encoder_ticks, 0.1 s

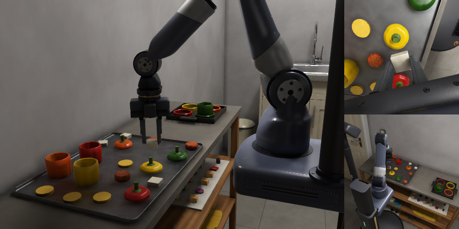R joints -16 30 105 1 45 78, 419 106 122, -1 1 -100, -89 -46 0, 33. Torso joints 580. Base. Camera -3 917 461, 38 -88 -28, -92 -39 -3
1865,2393,3239,2058,2562,2939,33,580,0,0,2048

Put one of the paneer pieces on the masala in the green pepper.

1952,2377,3259,2046,2557,2792,31,580,0,0,2048
